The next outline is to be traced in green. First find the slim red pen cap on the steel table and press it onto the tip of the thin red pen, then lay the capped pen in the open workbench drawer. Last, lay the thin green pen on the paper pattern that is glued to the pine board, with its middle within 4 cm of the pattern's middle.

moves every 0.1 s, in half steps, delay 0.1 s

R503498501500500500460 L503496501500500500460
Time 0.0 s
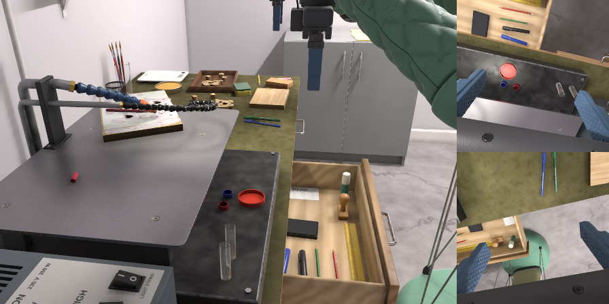C526 R540564597500600500517500598110e622560677 L539559441500600500483500402110e596555341

R491500494500500500460e486494493 L488500503500506500460e486494512
R472502483499500503460e475478488 L463506505500514500460e481478510
R450506468499500503471e462456482 L432512509499522503460e471464514
R432510456499500503500e447436475 L406516510499530503479e460458526
R420512448501498504500e439424466 L391518512499536503500e453462534
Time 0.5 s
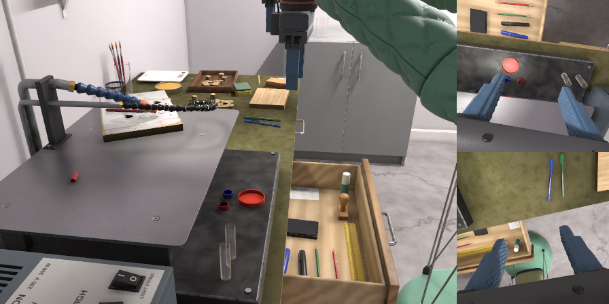C526 R531565591499600500517500598064e618555675 L528561442500600500470500405064e593550342

R412514443502498506500e432444451 L381518512501538504500e443480547
R407514439e421478435 L377518514501542504500e439500557
R407516439499500506500e423506426 L379522513499542503500
R407514439500500507500e424508421 L378520516499540506500
R407514439500498507500e426506417 L377520517499540506500
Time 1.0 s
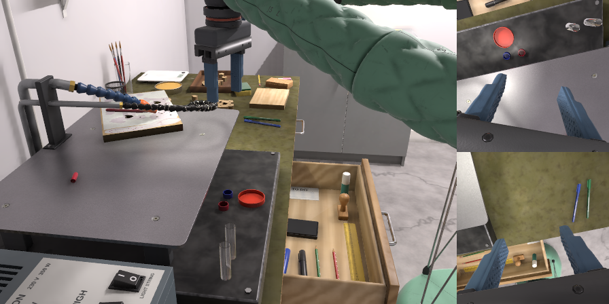C526 R506570576496600501517500599064e601543662 L495568445499600500438499422064e580545353

R407514439500498507500e427504412 L378520516498540504500
R407514439 L377520514498542504500
R407514439502500506500 L377520514499542506500
R407514439500500507500 L378520516499540506500
R406516438500500507500 L378526516497540507500
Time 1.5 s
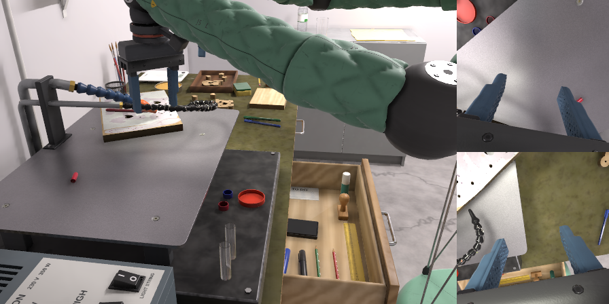C526 R480575559492600502516500599064e583543640 L461574448497600500413497451064e565546371

R407518439502498506500 L383532515496538505500
R409522438502498506500e442496376 L386546516498536504500e442496622
R411528441500500507500e448494374 L395560515498530504500
R420528448e457506373 L410568512496524505500
R434528455e463518376 L430568510498518504500e462522628
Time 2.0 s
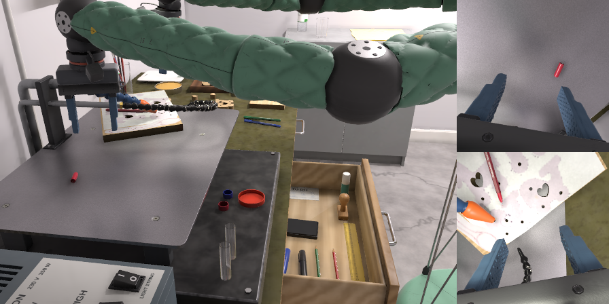C526 R455582542488599502515500599064e570541612 L430588451495600500402495481064e551545397

R451522465e474516388 L451556509498514504500
R467518476501500504500e479510411 L468544507498508504500
R484508487 L486520504499504503500
L499506503
hold
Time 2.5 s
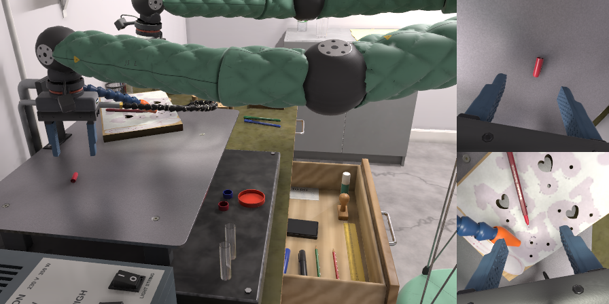C526 R444587535487599502515500599064e565542594 L419600452494600499401494490064e545547414

hold
hold
hold
R490512499500498500460 L500508500500500500460
R476528497500498500460 L497520495
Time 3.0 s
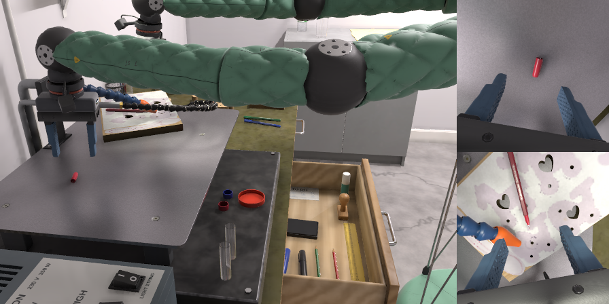C526 R443588535486599502515500599064e565543594 L418600452494600499401494490064e545548415

R467548493500500500460 L496532493502498499500
R465558494500500500479 L497538492
R481562496 L501538497
R498556501 L504530499
R506544506 L508520504
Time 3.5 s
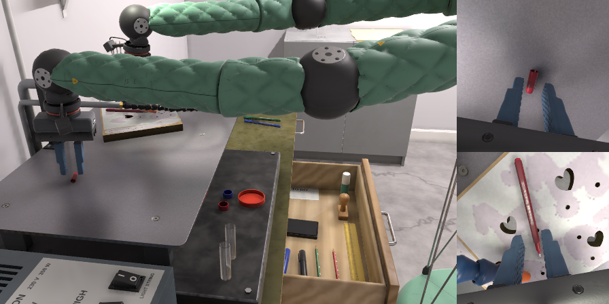C526 R435603533487599502514500599022e563546579 L416611450494600500401495489024e545551419

R508528504 L509512503
R507510500 L507504503
hold
hold
hold
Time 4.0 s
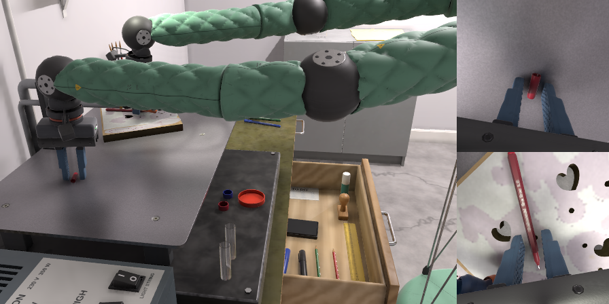C526 R435608534486599502514500599022e563550578 L416613450494600500401494489024e545553420

R506500501500500500478 L506500501500500500476
hold
hold
R506500501
L504500502
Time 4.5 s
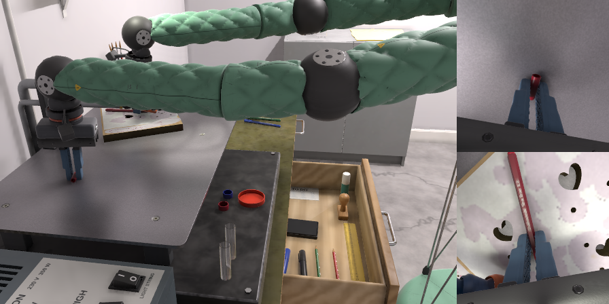C526 R435608533486599502514500599008e563550578 L417613450495600500401495489009e545553420

R506500501
R506494501 L507488503
R507486503 L511466502
R507472503 L517436508503504501500
R508456504 L528408517504514499500
R508448504 L540400531512528499500e497470495
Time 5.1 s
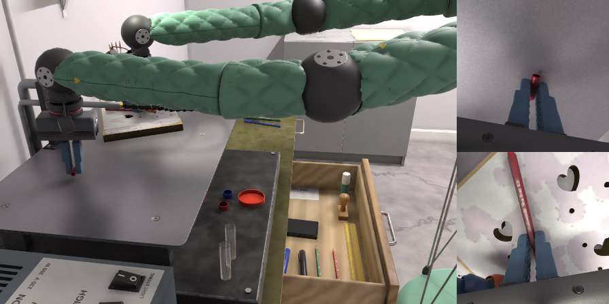C526 R435607534487599502514500599008e563549579 L417607450494600500401494490009e545551416

R508444504 L548404550518544498500
R507442500496500501500e494468458 L548416562522554500500
R508438497488500501500e496468476 L547426567523558502500
R512434492481500503500e498480497 L551430570524558503500
R518438483472500504500 L554436570525558505500
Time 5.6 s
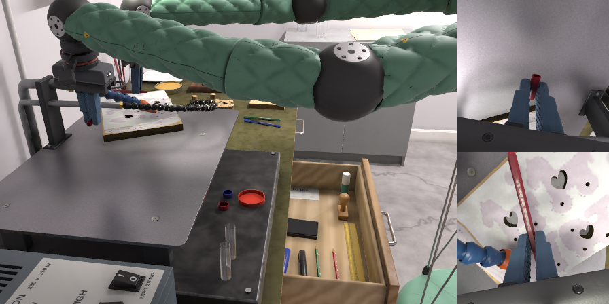C526 R436592534486599499514503599008e563542583 L429584463497598517405492529009e548547405

R523444477467500505500 L556440571527558508500
R525456476466500506500 L560454573528558510500
R523458473464500507500 L562460576529556515500
R521464474466500506500 L562472576528554517500
R522468476464500504500 L565480577528554520500e504540509
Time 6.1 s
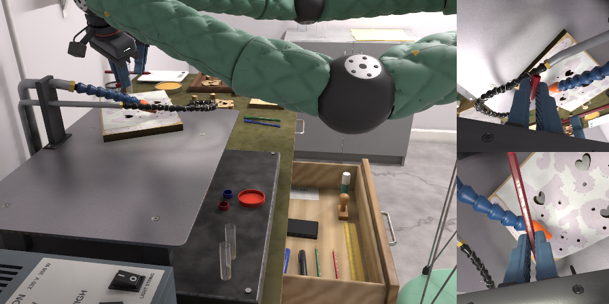C526 R441578527481594471513532594008e566547598 L444570482503592540434472569009e550551400

R522468476464500504500 L570488581529552522500e506544508
R522468478466500506500 L570490581530550523500e506550513
R525468476467498505500 L572492584531550525500e507554517
R527470480469500504500 L569494579529546526500e506554520
R531474482475500502500 L560494568527538526500e504548521
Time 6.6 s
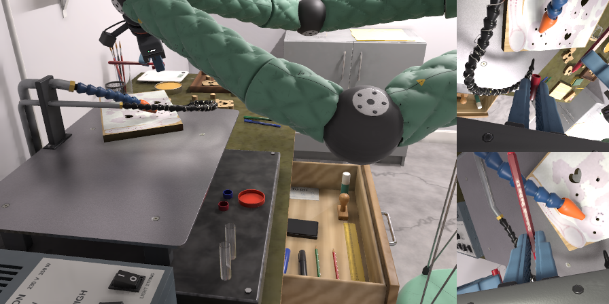C526 R446570521477579444511560579008e570557607 L462567503508580560480443580009e554562397

R534480487482500502500 L547496553520528520500
R532488491489500502500 L534496537514520514500
R527494494 L523496523510512508500
R522496497
R514496500
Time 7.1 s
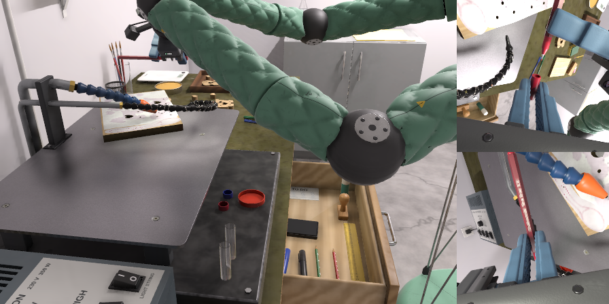C526 R454567517476570433510571570008e574566613 L472567516511571570510429570009e556571398

L501498502500500500500
hold
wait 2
L504496502
hold
R505494504 L507494503
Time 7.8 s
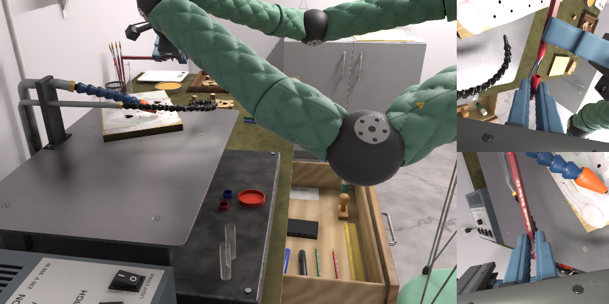C526 R455567517476570433510570570008e574566614 L472567516511570570510429570009e556571399

R505492504
hold
L504496502
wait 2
R510496501
R519496500
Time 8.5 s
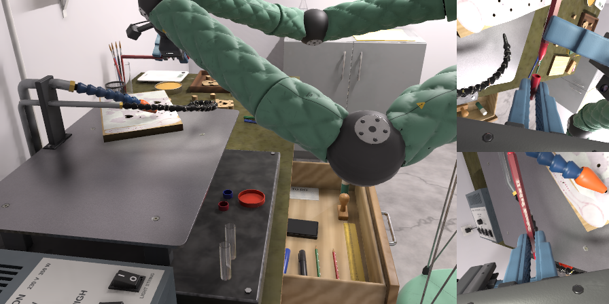C526 R456566517476570433510570570008e574566614 L473566516511570570510429570009e556571398

R526496500
R528494498
R527496497e501502502
R525496498e500502500
R522496500
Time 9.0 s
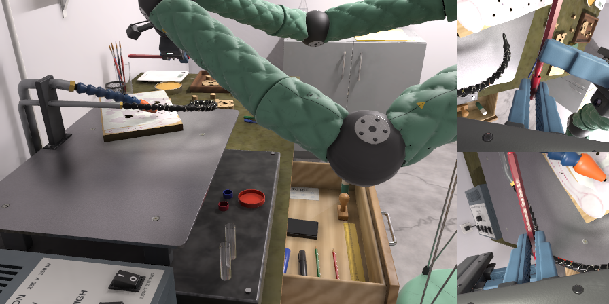C526 R461566516476570433510570570008e576568618 L473566516511570570510429570009e556571398

R521496498
R516496499
R513496498
hold
hold
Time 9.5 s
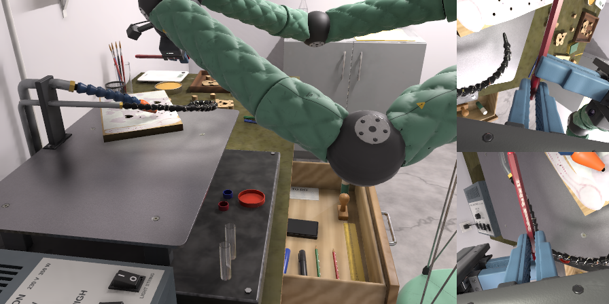C526 R465566516475570433511570570008e578569620 L473566516512570570510429570009e556572398

R500496500
R497496502
R497496502
R499496503498500501500
hold
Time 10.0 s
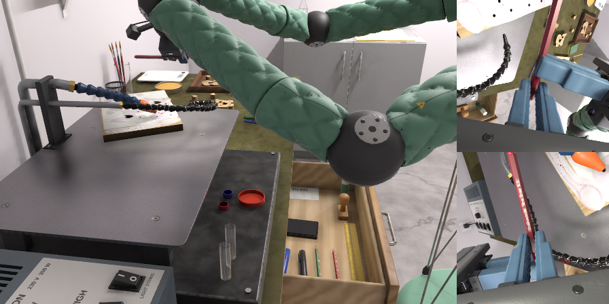C526 R464566516476570433510570570008e577569619 L473567516511570570510429570009e556571398

hold
R501496502501500502524
hold
hold
hold
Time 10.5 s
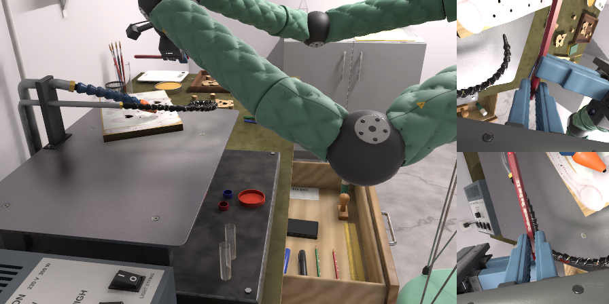C526 R464566516476570433510571570011e577569619 L473566516511570570510429570009e556571398

hold
hold
R507486510
R512470526
R525468548502500499518
R542482571507502496500
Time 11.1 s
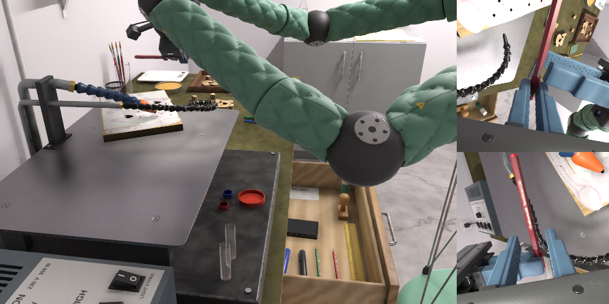C526 R465563518476570433510571570032e578568621 L473566516511570570510429569009e556572398

R556506585511502495500e532502560 L516496499496498498500
R567532590516500495500e542508568 L536498493493492493500
R575548592517500493500e548514569 L563498482487486487500
R576552589519500492500e550516565 L586500474482480483500
R575554592519502492500e552512564 L603500468480474480500
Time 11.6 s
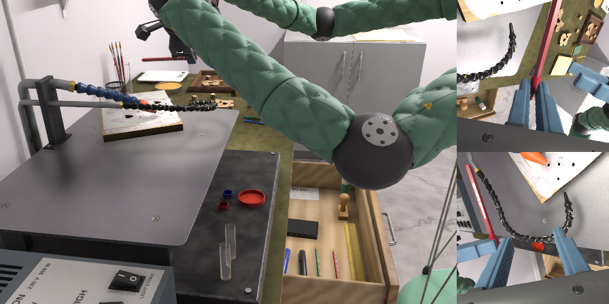C526 R479568539478578441513562577050e589569640 L480567514511573567502432574009e558571393

R574554590518502491500 L611502465477472477500
R572552591518500491500 L616502464475470476500
R571556592519500492500 L618504465473468477500e523482451
R570558591519500492500 L616510464474466479500e522480454
R571560590521502491500 L613522461471462478500
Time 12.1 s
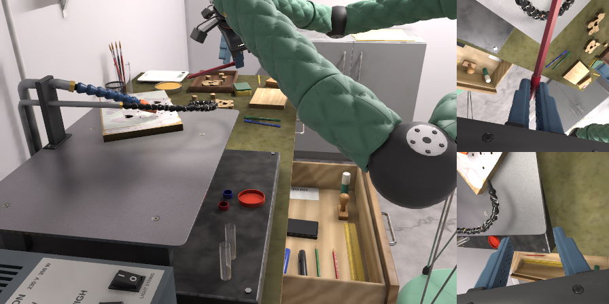C526 R499583564483588456518547586050e606571660 L510568505509584553469452582009e566568376

R570564588521502491514 L606542461470458479500
R567564583519500492500e558502543 L596562463468456480500
R565574584519502492500e558502541 L582584465468452480500
R563574581519502492500e554504534 L559596470468454485500
R559576578519502492500 L540606474471456488500
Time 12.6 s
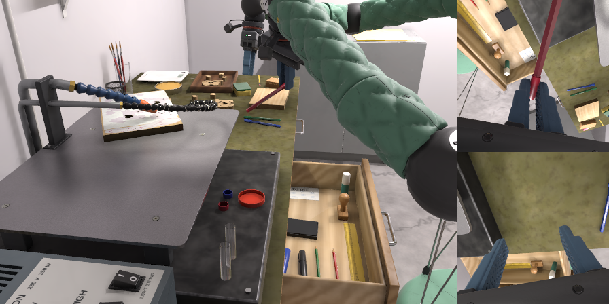C526 R517601588488595473522529593064e625571675 L536582495509594532431483570009e574566365

R559582578519502492500 L525616476473458492500
R556580573519502492500 L515616478475460495500
R557582572519502492500 L511616481475460495500
R554576567517500493500 L510608482477464498500
R548570562516500495500 L509598485481468500500e503532515
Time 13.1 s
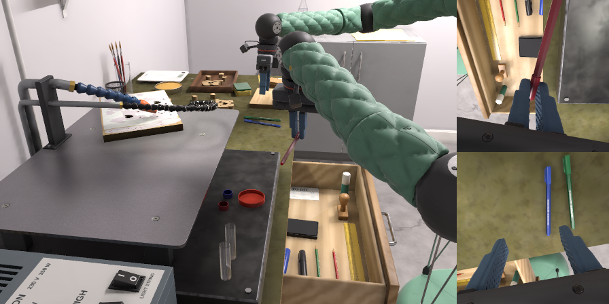C526 R532623609494599490525511596064e641573684 L543613489508599511408503539009e577575365

R536552548514502496500 L506576487484474501500
R526536533509502496500 L503550491488482501500
R515518519506500498500 L503526493494490502500
L502510496
L503500498500500500500
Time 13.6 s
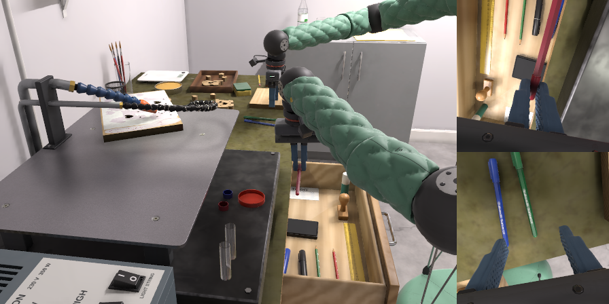C526 R540637621498600500526500597064e649573687 L544632487507600499402507518009e578581367

hold
hold
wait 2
R499498496 L499498496
L498498494
hold
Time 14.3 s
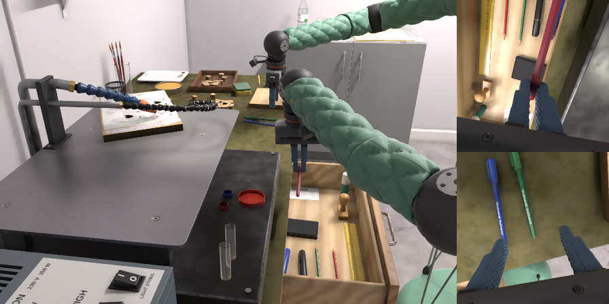C526 R540637620498600500526500597064e649574687 L544632486507600499402507518009e578581367

R502496496
L502498499
R502496499500500500460
R502502499500500500460 L512504511
R502506499500500500460 L528514527
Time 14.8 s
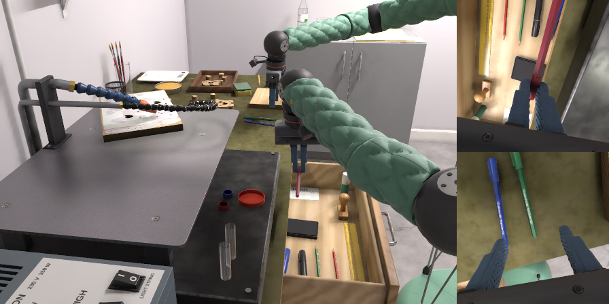C526 R540637620498600500526500597058e649574687 L544633487507600499402507518009e579581367

R501512497500500500475e488504493 L545524550
R499516498 L559532567
R499520498501502502500 L569540579
R501522497 L574548583
R501522497 L571558578
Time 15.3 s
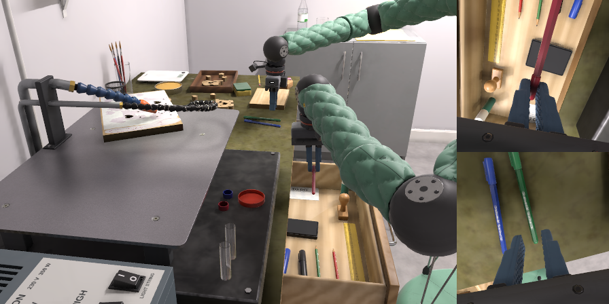C526 R540642620498600501527500596022e648575686 L558642503507600499402507518009e575590378

R501524497 L564576568
R499524496 L549594549
R498522497501502502500 L534610526
R499518498 L520614508
R501514497 L513614501e523540513
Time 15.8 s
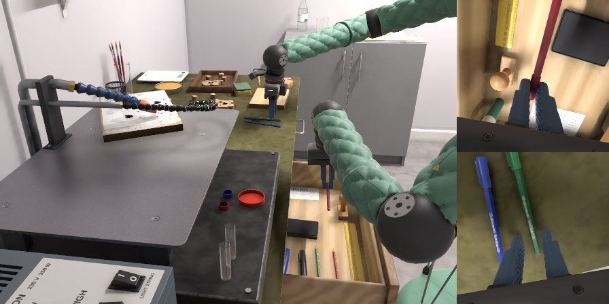C526 R539649620497600501528500596022e648578685 L571667517507600499402508518009e577606392

R502512496 L508606497e519534511
R502510499 L505586497e518530510
R502508499 L503564498e514524510
R501504497 L503542498
R501502497 L501520497
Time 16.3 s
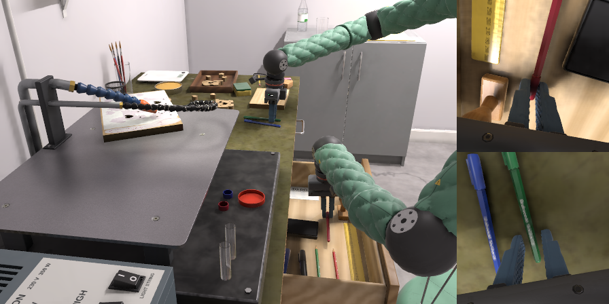C526 R539653620497600501527500596022e648579684 L572691517507600499402507518009e582615394

R502498499500500500478 L501506497500498500515
L501500497500498500511
hold
L499500498
hold
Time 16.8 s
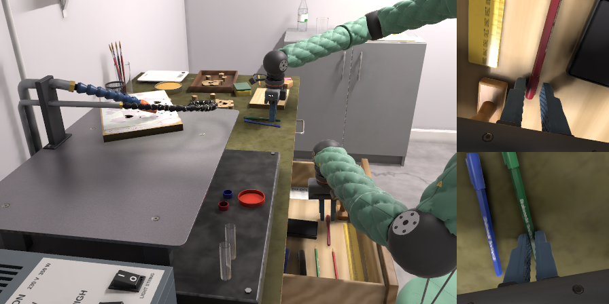C526 R539653620497600501527500596008e648580684 L572692517507600499402507517019e583616394

R501480497 L500484500
R499454496 L500460500
R497424495501498502500e489474505 L499430498
R498400494e486464507 L497408499
R494384492500496500500 L497392499
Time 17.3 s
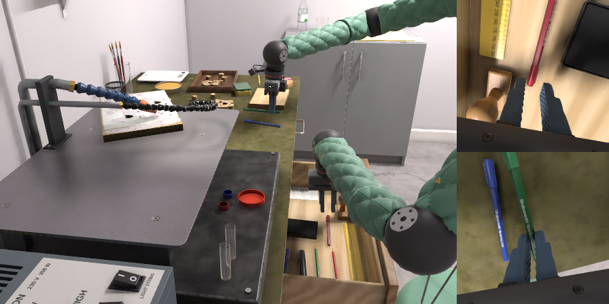C526 R539642619496600501527500596008e648577685 L572682517507600499402507517020e582613393

R488378486499496498500 L497384499
R473378474499494498500 L496378498
R459388463500492500500 L497382495
R443402447500492500500e416480464 L492384481
R430416434500492500500 L487388463
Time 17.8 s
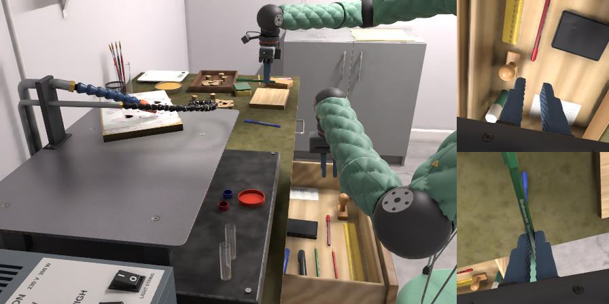C526 R531612613496600500521501598008e639568684 L571651517507600500402507517020e575603391

R422436425502490499500 L484400439
R417454421501488502500 L481418421e504438433
R413464419501488502500 L481438417e513444429
R412468417501490502500 L483450423
R412472417501490502500 L488466438
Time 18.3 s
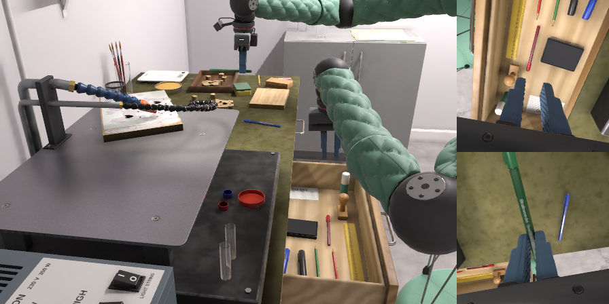C526 R509598592497600500512500599008e614564669 L566629499507600500402507517020e575588377

R413474419501490502500e406484409 L491476458
R409474416498488501500e406478401 L496486476
R411474420499488503500
R410474418499488503500 L503498501
R411472420501490502500
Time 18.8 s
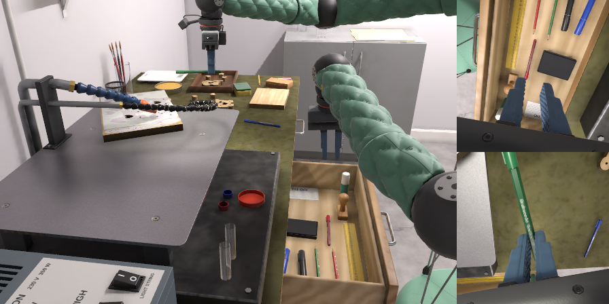C526 R484592570497600500501500600008e590560645 L564625491507600500402507517020e579582367

R409476421501490502500 L503496501
R409480421499488503500
R411496427499490503500
R408516434499492503500e441470357
R415540448e455484359
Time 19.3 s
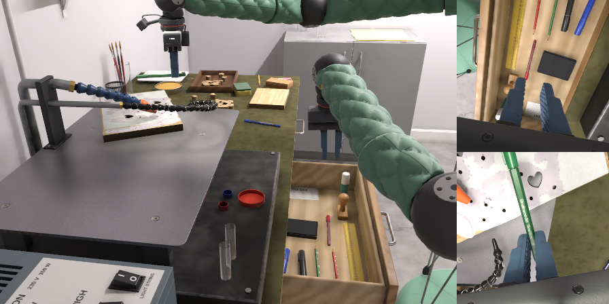C526 R459589548498600499491501600008e571552614 L564625490507600500402507517020e579582367

R431550464502498503500e464494366
R453550480
R470534491
R486520500499500503500
hold
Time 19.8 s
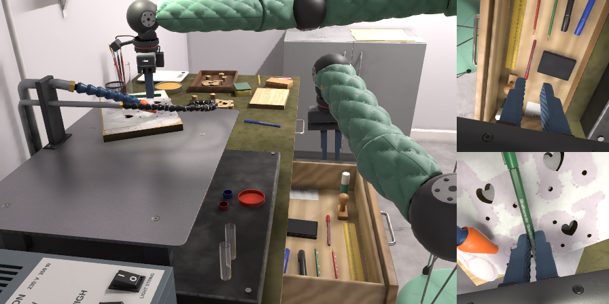C526 R444600540497600500490500599008e564549588 L564625491507600500402507517020e578582368

hold
hold
hold
hold
R504498502
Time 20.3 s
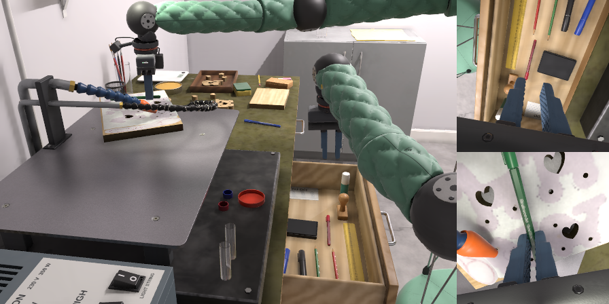C526 R443601540497600500490500599008e564550588 L564625490507600500402507517020e579582368

L503498505
hold
L502498503
hold
hold
R504514502
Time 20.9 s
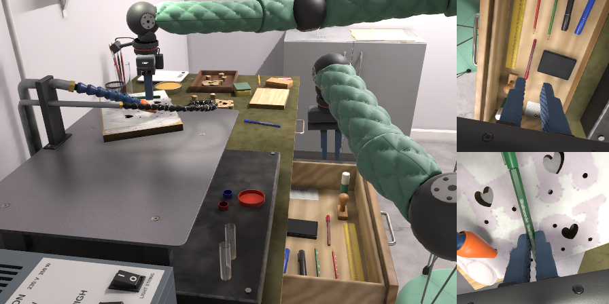C526 R443601540497600500490500599008e564550588 L564625491507600500402507517020e578583368

R505532504
R507534503
R505522504
R504510502
R506500501498498501518
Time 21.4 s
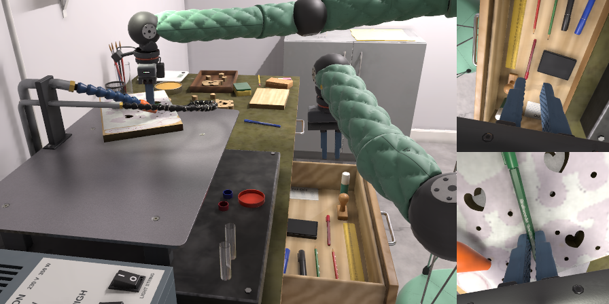C526 R444608540497600500490500599008e565553587 L564625491507600500402507517020e578583368

hold
R504496502500500500500
hold
R504494502
R507476503
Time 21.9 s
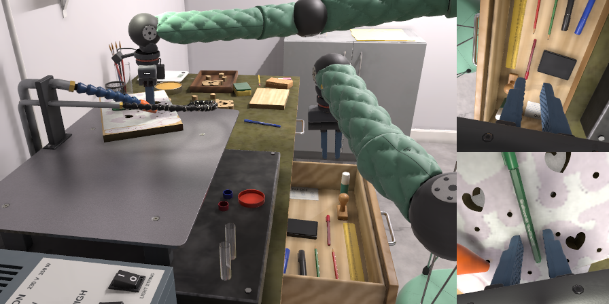C526 R444608540497600499489500599026e565554587 L564625491507600500402507517020e578583368

R511452502
R521424503
R531406503e497462514
R549404506
R568410508
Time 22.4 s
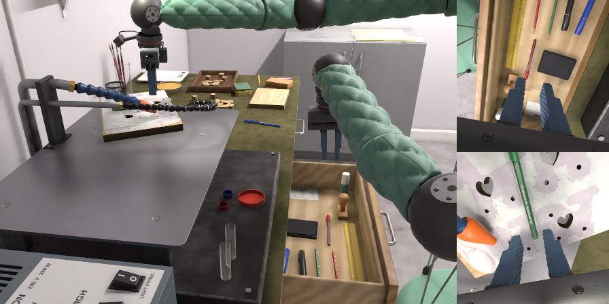C526 R447594541496600500489500599026e565549594 L564625491507600500402507517020e578583368

R578426509
R579442508
R567458506
R549468506
R528482503e499494503
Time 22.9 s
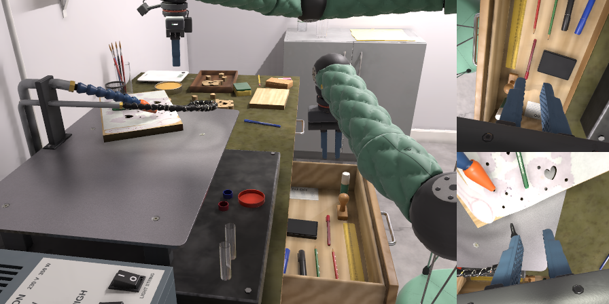C526 R465576543496600500489500599026e570547613 L564625491507600500402507517020e578583368

hold
hold
hold
hold
R504496502
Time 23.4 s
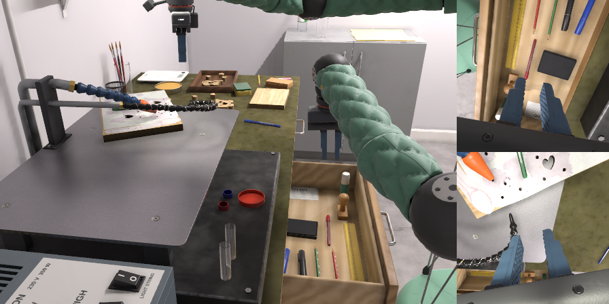C526 R468575543497600500489500599026e571546616 L564625491507600500402507517020e578583368

R505496504
R506496506
hold
hold
hold
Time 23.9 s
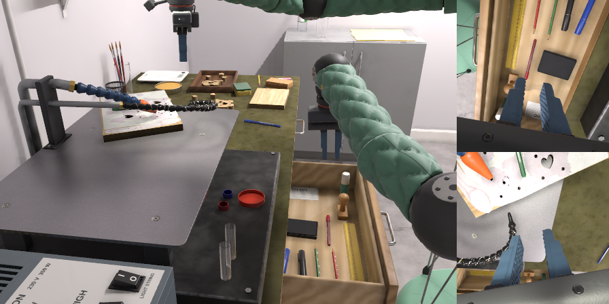C526 R469574544497600499489500599026e572546617 L564625491507600500402507517020e578583368

hold
hold
hold
hold
hold
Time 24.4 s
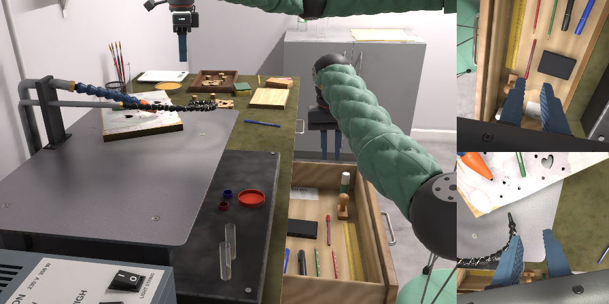C526 R469574544497600499489500599026e572546617 L564625491507600500402507517020e578583368

hold
hold
hold
hold
hold
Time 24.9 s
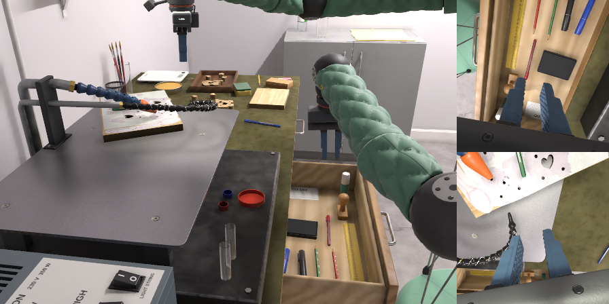C526 R469574544497600499489500599026e572546617 L564625491507600500402507517020e578583368

done
